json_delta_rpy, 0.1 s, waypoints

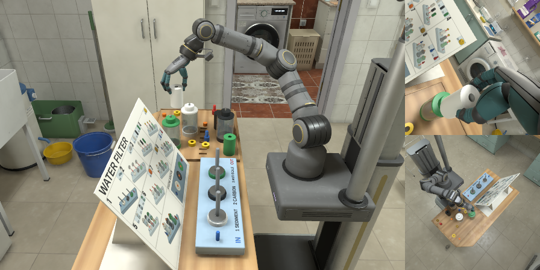R 523 -83 242, 0 -1 -100, 93 38 0, 35, tips 13 15 105, 20 62 105, 5 62 105. Base. Camera 408 883 684, 2 -84 -55, -100 -2 0

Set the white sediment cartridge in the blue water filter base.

{"arm": {"position": {"x": -29.3, "y": 46.2, "z": 10.3}, "rotation": {"roll": 0.5, "pitch": 0.3, "yaw": 0.0}, "grip": 0.26, "thumb": {"thumb_x": 2.5, "thumb_y": 20.1, "thumb_z": -4.0}, "index": {"index_x": -1.3, "index_y": -10.2, "index_z": -1.9}, "middle": {"middle_x": -0.1, "middle_y": -10.0, "middle_z": -2.8}}, "base": {"forward": 0.4, "left": -0.8, "turn_left": 0.0}}
